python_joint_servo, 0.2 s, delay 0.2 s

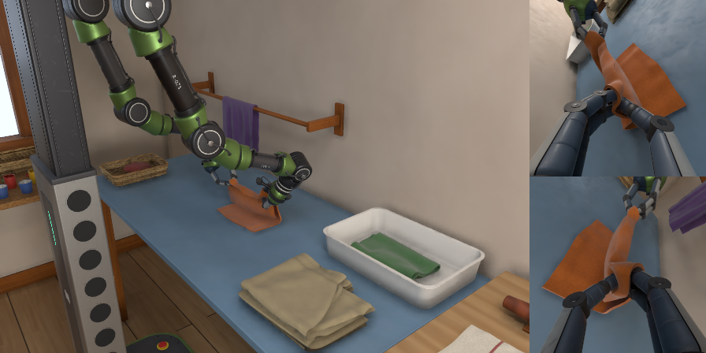R joints 9 14 57 24 -94 -66, 506 -121 109, 16 84 -52, 67 29 68, 0, tips 0 -5 145, 12 6 147, -12 5 147. L joints 5 11 60 26 -93 -62, 496 88 108, 18 -84 -52, -67 28 -69, 0, tips 0 6 146, 12 -6 147, -12 -4 147. Torso joints 835. Base. Camera -387 -1349 811, 54 75 -38, 80 -60 -3
right.servo_j([0.150, 0.249, 0.987, 0.413, -1.646, -1.146])
right.gripper.move(0.000)
right.move_thumb(0.000, -0.005, 0.145)
right.move_index(0.012, 0.006, 0.147)
right.move_middle(-0.012, 0.005, 0.147)
left.servo_j([0.082, 0.195, 1.054, 0.451, -1.615, -1.081])
left.gripper.move(0.000)
left.move_thumb(0.000, 0.006, 0.146)
left.move_index(0.012, -0.006, 0.147)
left.move_middle(-0.012, -0.004, 0.147)
torso.move(0.835)
base.move(0.000, 0.000, 0.000)

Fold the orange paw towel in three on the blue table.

right.servo_j([0.183, 0.349, 0.855, 0.521, -1.738, -0.975])
right.move_thumb(0.000, 0.024, 0.127)
right.move_index(0.012, -0.019, 0.134)
right.move_middle(-0.012, -0.019, 0.134)
left.servo_j([0.087, 0.332, 0.873, 0.549, -1.647, -0.956])
left.move_thumb(0.000, -0.024, 0.127)
left.move_index(0.012, 0.018, 0.133)
left.move_middle(-0.012, 0.020, 0.134)
